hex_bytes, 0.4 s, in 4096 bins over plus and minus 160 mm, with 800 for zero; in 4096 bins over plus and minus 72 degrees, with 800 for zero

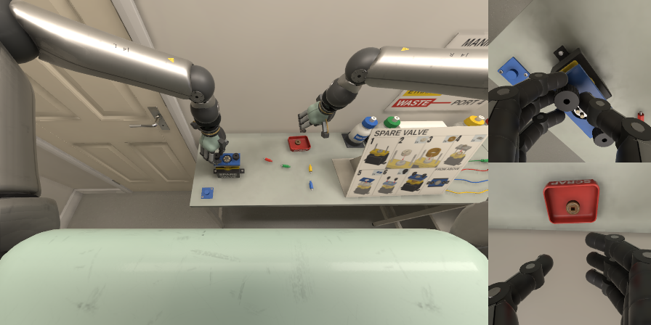R 275 511 474, 3 93 36, -99 6 -9, 35, tips 0 -27 145, 23 25 146, 0 26 147, -23 25 146. L -105 539 340, 0 100 0, 66 0 75, 21, tips 0 17 144, 23 -11 144, 0 -21 147, -23 -11 144. Base. Head 0 60. Camera 679, 0 87 50, 100 0 0

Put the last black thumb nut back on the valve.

8047FC7FE800800800B7F8008008008008008008008008008008008007F87FA8077FA7F9D2FF4A80088083F8007C78178007D88138007C7817800800800800800
